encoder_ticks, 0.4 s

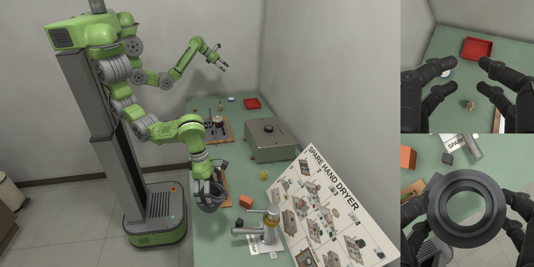R joints 49 -4 63 59 45 -128 112, 410 -582 202, 17 -21 -96, -45 -89 12, 76, tips 19 -47 147, 18 45 147, -18 45 147, -18 -47 147. L joints 20 -3 55 82 41 -109 119, 621 369 320, 69 15 -71, 21 -98 0, 25, tips 19 20 147, 18 -20 146, -18 -20 147, -18 21 147. Torso joints 789. Base. Camera 379 -1069 807, 2 82 -58, 99 -8 -8
2609,2001,2767,2723,2563,591,3327,76,19,-47,147,18,45,147,-18,45,147,-18,-47,147,2279,2012,2678,2978,2511,813,3401,25,19,20,147,18,-20,146,-18,-20,147,-18,21,147,789,0,0,2048

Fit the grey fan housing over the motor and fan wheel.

2466,1856,2845,2831,2591,560,3268,62,18,-30,145,18,18,143,-18,19,143,-18,-18,143,2279,2012,2678,2978,2511,813,3401,25,19,21,147,18,-20,146,-18,-21,147,-18,21,147,789,0,0,2048
